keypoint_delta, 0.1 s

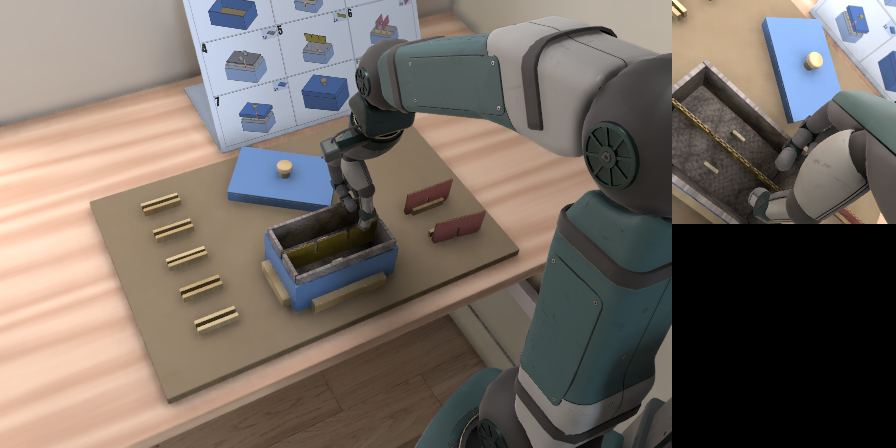R 70 675 593, 21 91 -37, -43 42 80, 11, tips 19 22 123, 19 52 108, 6 43 75. Base. Camera 777, 5 76 65, 100 -6 0

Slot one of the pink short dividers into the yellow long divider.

R532504536510489485507497490t497499501i500500500m500500500 B500500500
